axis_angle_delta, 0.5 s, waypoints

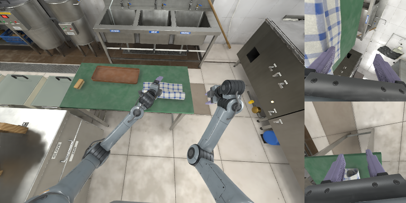R 556 -342 113, 26 -1 -97, -97 2 -26, 50. L 658 -29 108, 85 -38 -36, 38 -1 92, 91. Base. Camera 223 3 691, 45 2 -89, 5 -100 0

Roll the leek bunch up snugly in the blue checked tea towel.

right position: 0.0 0.0 0.0
left position: 7.4 -0.3 -1.7; rotation: 0.28 0.96 0.07 0.7; gripper: 9.4
base: 0.0 0.0 0.0
